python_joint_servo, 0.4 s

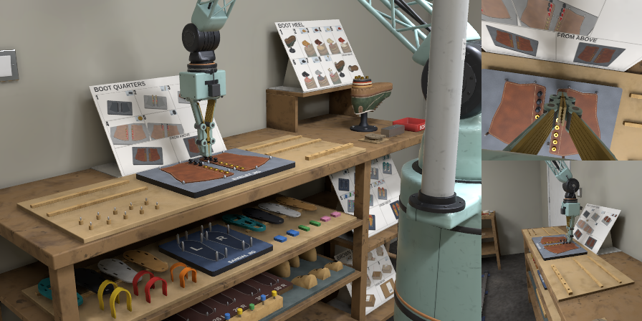R joints 3 47 96 0 37 -2, 856 -37 64, 0 0 -100, -1 -100 0, 0. Torso joints 161. Camera -433 1061 477, 69 -67 -26, -70 -71 -2
arm.servo_j([0.045, 0.824, 1.667, 0.000, 0.650, -0.040])
arm.gripper.move(0.000)
torso.move(0.161)

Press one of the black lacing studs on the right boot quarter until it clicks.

arm.servo_j([0.046, 0.797, 1.725, -0.004, 0.620, -0.038])
